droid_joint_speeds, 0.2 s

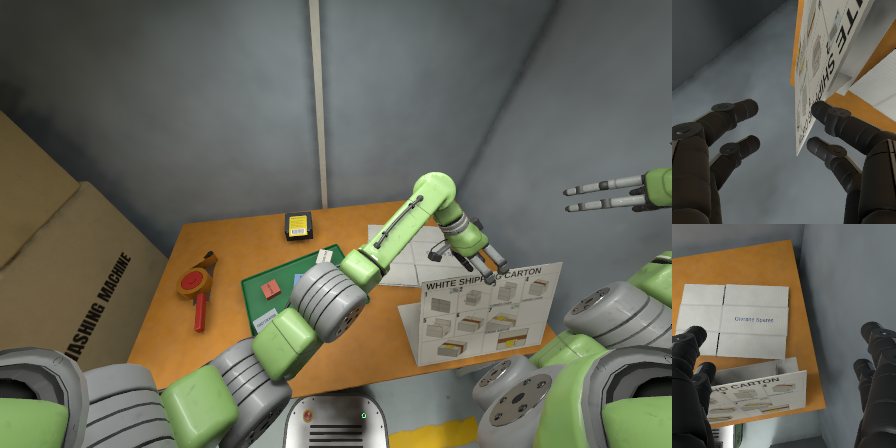R joints 58 30 78 27 89 -145 108, 483 -602 479, 57 0 -82, 0 -100 0, 126, tips 18 -74 147, 18 74 147, -18 74 147, -18 -74 147. L joints -46 34 58 13 75 -106 -76, 401 -370 327, -31 -64 -71, 85 14 -50, 44, tips 18 30 147, 18 -30 147, -18 -30 147, -18 30 147. Torso joints 750. Base. Head 0 48. Camera 116 -5 814, 67 0 -75, 0 -100 0

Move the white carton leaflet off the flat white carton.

[0.01, -0.02, 0.03, 0.00, 0.02, -0.01, 0.01, 0.00, 0.000, 0.000, 0.000, 0.000, 0.000, 0.000, 0.000, 0.000, 0.000, 0.000, 0.000, 0.000, 0.00, -0.03, 0.04, 0.01, 0.00, -0.01, 0.01, 0.65, 0.000, 0.000, 0.000, 0.000, 0.000, 0.000, 0.000, 0.000, 0.000, 0.000, 0.000, 0.000, 0.000, 0.135, -0.038, -0.03, 0.00, 0.00]
